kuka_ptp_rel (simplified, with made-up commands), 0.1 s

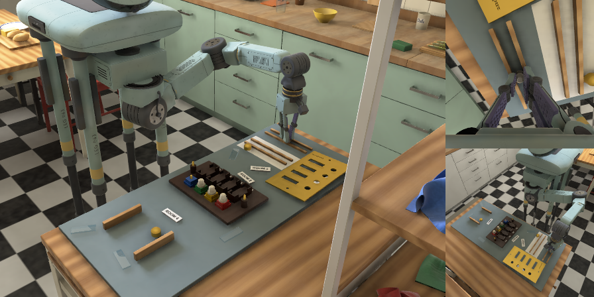R joints -103 104 78 104 73 98 15, 541 351 39, 0 0 -100, -34 -94 0, 14. Torso joints 569. Base. Camera 1330 -679 770, -62 58 -53, 67 74 1

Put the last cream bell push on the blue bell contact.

PTP_REL {A1 -0.03, A2 0.50, A3 -0.62, A4 -0.33, A5 -0.62, A6 0.53, A7 0.09}
GRIP(7.9)
